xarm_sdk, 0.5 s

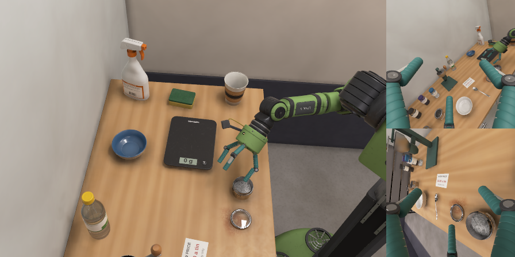R 320 -388 134, 82 9 -56, -17 -90 -39, 102. L 453 53 474, 16 -98 -10, -99 -16 2, 102. Camera 838 -26 1120, -43 -44 -79, -75 67 4
right.set_servo_cartesian([319.9, -388.2, 133.7, -145.0, -46.5, -37.6])
right.set_gripper_position(849)
left.set_servo_cartesian([453.3, 53.2, 474.4, 167.4, -84.0, -68.3])
left.set_gripper_position(850)

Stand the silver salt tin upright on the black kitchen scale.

right.set_servo_cartesian([253.3, -358.5, 96.4, -146.1, -44.0, -44.7])
right.set_gripper_position(850)
left.set_servo_cartesian([453.5, 53.2, 474.4, 167.3, -84.0, -68.2])
